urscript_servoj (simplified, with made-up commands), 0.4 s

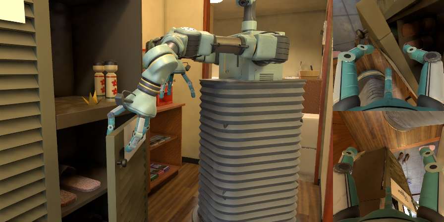R joints 93 13 -84 113 -124 117 151, 387 6 894, 0 0 -100, 0 100 0, 142, tips 0 -82 147, 71 41 147, -71 41 147. L joints 95 -6 111 70 -51 -85 112, 657 386 802, 39 -17 -91, 83 -35 42, 73, tips 0 45 146, 39 -22 146, -38 -22 147. Torso joints 253. Camera 757 1133 993, -28 -95 -14, -96 28 0
right: servoj([1.6304, 0.2317, -1.4586, 1.9726, -2.1569, 2.0466, 2.6327])
right: rq_move(0)
right: set_thumb([0.000, -0.082, 0.147])
right: set_index([0.071, 0.041, 0.147])
right: set_middle([-0.071, 0.041, 0.147])
left: servoj([1.6543, -0.1077, 1.9415, 1.2260, -0.8842, -1.4829, 1.9551])
left: rq_move(123)
left: set_thumb([0.000, 0.045, 0.146])
left: set_index([0.039, -0.022, 0.146])
left: set_middle([-0.038, -0.022, 0.147])
set_torso([0.253])

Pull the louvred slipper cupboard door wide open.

left: servoj([1.6754, -0.1436, 1.9418, 1.3836, -0.8614, -1.4827, 1.9197])
left: rq_move(122)
left: set_thumb([0.000, 0.044, 0.146])
left: set_index([0.038, -0.022, 0.146])
left: set_middle([-0.039, -0.023, 0.146])
